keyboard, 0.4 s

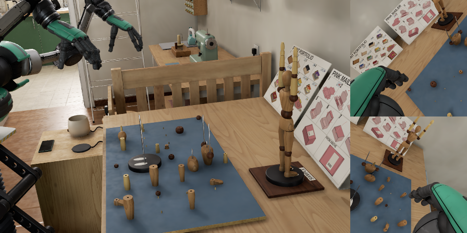R -301 257 1143, 0 100 -1, 98 0 -18, 96, tips 15 -12 123, 21 106 124, 4 106 125, -13 107 122, -28 104 102. L -223 302 1574, 0 100 0, -98 0 18, 96, tips 15 12 123, 21 -106 124, 4 -106 125, -13 -107 122, -28 -104 102. Base. Camera 679, -3 36 93, 100 7 0

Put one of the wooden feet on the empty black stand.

B 28 -51 2.3
